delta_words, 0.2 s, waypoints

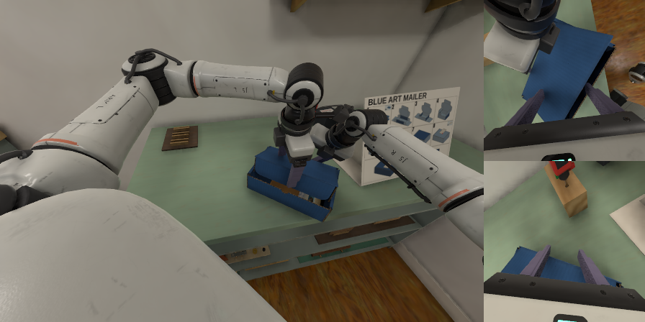R 234 398 461, -16 83 53, 87 37 -32, 70. L 137 347 352, 11 97 21, 9 20 -98, 105. Base. Head 39 42. Camera 460, 0 67 74, 100 0 0

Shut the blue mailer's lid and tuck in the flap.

R left 1 down 3 tipaway 0 open 1 L left 1 down 12 tipnear 2 close 1 B500500500
